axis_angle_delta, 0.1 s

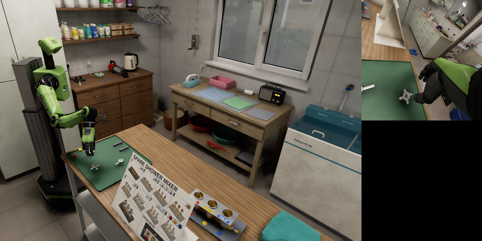R 521 -620 965, 0 0 -100, 5 -100 0, 42, tips 15 18 125, 24 75 125, 6 76 125, -10 40 66. Base. Camera 1001 -1735 1775, 2 88 -47, 100 0 3

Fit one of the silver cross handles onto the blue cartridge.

position: 0.0 0.1 -3.7; rotation: 0.01 0.00 -1.00 1.5; thumb: 0.0 0.0 0.0; index: 0.0 0.0 0.0; middle: 0.0 0.0 0.0; ring: 0.0 0.0 -0.1
